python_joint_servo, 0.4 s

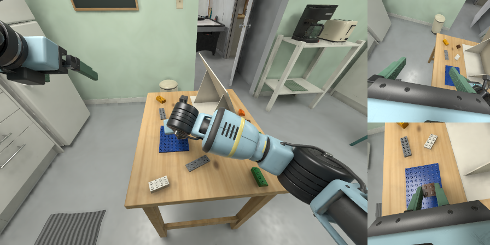R joints 104 5 -76 83 -144 81 60, 628 64 73, 59 13 -80, 24 -97 1, 30. L joints 107 55 -34 125 -122 110 55, 532 325 335, 73 11 -67, 15 -99 1, 110. Torso joints 311. Base. Camera 227 8 478, 74 7 -67, 9 -100 0
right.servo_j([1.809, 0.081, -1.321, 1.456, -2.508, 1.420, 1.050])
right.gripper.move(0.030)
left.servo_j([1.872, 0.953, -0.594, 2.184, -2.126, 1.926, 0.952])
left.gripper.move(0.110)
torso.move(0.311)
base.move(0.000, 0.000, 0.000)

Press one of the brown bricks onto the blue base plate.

right.servo_j([1.809, 0.082, -1.321, 1.458, -2.509, 1.422, 1.051])
right.gripper.move(0.021)
left.servo_j([1.872, 0.954, -0.592, 2.186, -2.124, 1.926, 0.953])
base.move(0.005, 0.032, -0.046)
